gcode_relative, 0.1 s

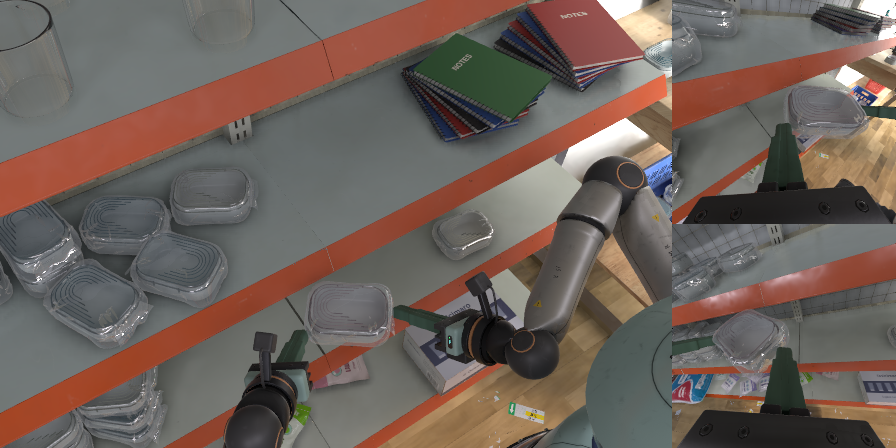R 393 48 980, 82 25 -51, 5 -93 -37, 0. L 440 206 981, 60 -61 -52, -58 -78 24, 0. Camera 19 411 1847, 52 -34 -78, -54 -84 0

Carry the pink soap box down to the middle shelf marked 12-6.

T1 G91 G1 X7.0 Y-7.5 Z-20.5 A-0.1 B-0.1 C0.2 S0.0
T2 G91 G1 X6.8 Y-7.2 Z-20.9 A0.1 B-0.1 C0.2 S0.8
